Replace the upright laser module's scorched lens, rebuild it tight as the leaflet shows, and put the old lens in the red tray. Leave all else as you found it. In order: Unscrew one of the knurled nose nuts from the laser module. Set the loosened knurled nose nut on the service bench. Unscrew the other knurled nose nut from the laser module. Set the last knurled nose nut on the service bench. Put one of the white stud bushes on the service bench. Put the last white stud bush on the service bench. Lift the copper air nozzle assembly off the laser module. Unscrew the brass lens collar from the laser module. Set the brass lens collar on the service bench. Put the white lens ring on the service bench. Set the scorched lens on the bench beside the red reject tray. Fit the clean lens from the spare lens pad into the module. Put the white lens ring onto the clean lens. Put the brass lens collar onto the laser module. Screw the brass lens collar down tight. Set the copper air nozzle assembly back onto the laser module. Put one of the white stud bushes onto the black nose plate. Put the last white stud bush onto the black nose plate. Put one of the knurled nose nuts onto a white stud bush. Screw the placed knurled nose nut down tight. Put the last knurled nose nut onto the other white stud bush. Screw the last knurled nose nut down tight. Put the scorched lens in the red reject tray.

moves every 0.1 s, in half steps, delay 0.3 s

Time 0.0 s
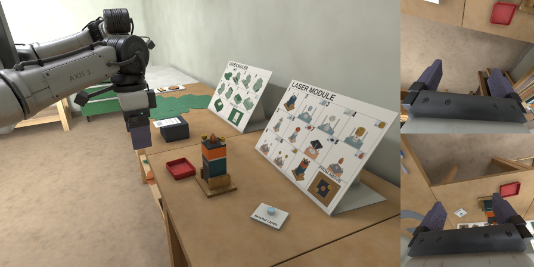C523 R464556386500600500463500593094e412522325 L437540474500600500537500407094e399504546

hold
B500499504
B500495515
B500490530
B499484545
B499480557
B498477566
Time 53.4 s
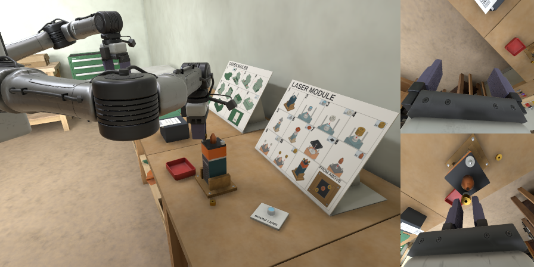C523 R497578433500600500477500403022e471527355 L421540502500600500578500437094e353503545

R512500508500608500500
R511500504500592500490
R506500501500560500500
R502500500500520500500
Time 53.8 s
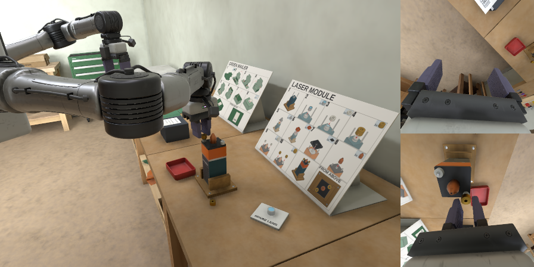C523 R499578435500600500411500455022e472527358 L421540502500600500578500437094e353503545

R496500499500460500500
R489500496500410500500
R488500492500384500500
R490500490500378500500
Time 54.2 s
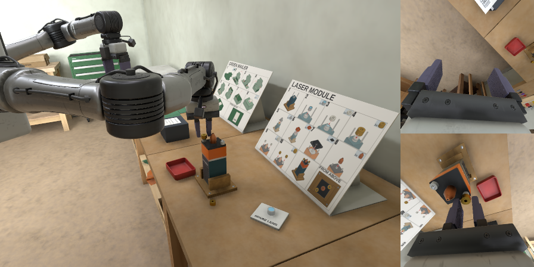C523 R500578436500600501401500485017e473527359 L421540502500600500578500437094e353503545

R491500488500378500494
R495500487500380500500
R499500484500380500500
R501500485500382500500
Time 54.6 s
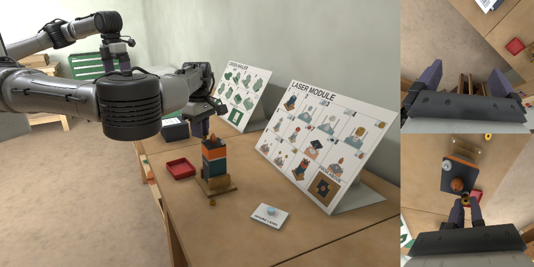C523 R498578434500600500435500424016e472527357 L421540501500600500578500437094e353503545

R503500487500390500500
R506500489500406500510
R505500493500440500506
R502500498500480500500
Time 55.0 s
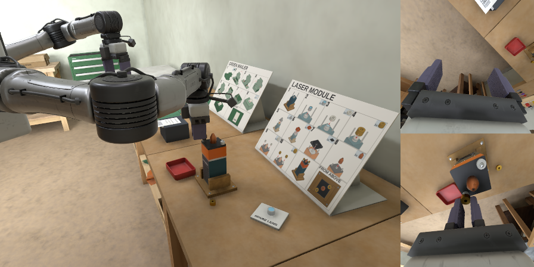C523 R497578431499600500527500404016e470527354 L421540501500600500578500437094e353503545

R499500504500540500500
R496500511500592500500e504494507 Le498500500
R497500515500616498500
R499498516500620498500
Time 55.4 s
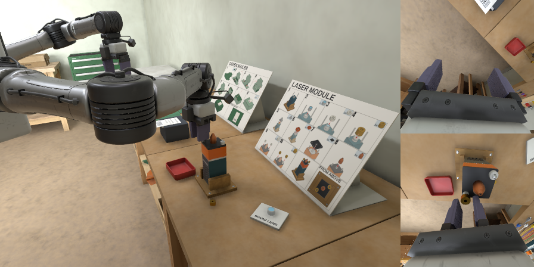C523 R498578430499600500555500417026e470527353 L421540502500600500578500437094e353503545

R501502516500622500500
R505500515500622500500
R509500512500620500500
R510500510500618500500
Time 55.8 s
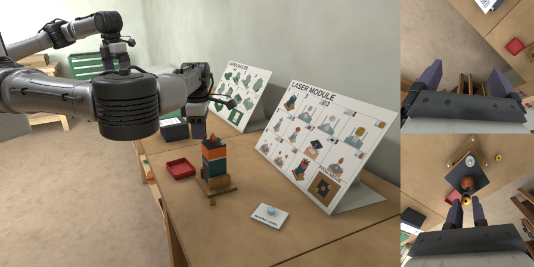C523 R497578433500600500477500403022e471527355 L421540502500600500578500437094e353503545

R511500506500608500500
R511500504500594500490
R507500503500560500500
R502500502500528500500
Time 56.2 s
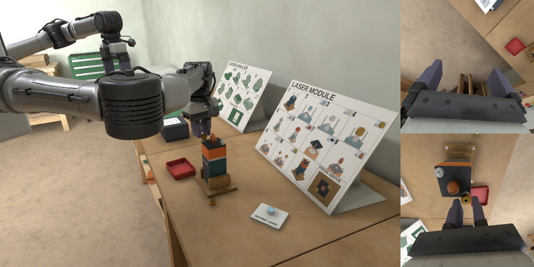C523 R499578435500600500411500455022e472527358 L421540502500600500578500437094e353503545

R502500500
R502500500500502500500
R500500500500500500493e502492498
hold
